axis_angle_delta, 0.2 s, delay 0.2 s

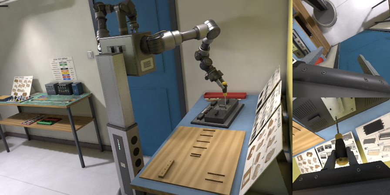R 437 -514 233, -3 -65 -76, 100 -5 0, 32. L 430 289 627, 0 0 -100, 44 90 0, 110. Base. Camera -1083 -1264 738, 67 68 -30, 67 -73 -15

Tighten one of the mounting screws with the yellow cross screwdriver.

right position: 0.1 0.1 -0.5; rotation: -0.45 -0.89 0.06 0.1; gripper: 1.8
left position: 0.0 0.0 0.0
base: 0.0 0.0 0.0
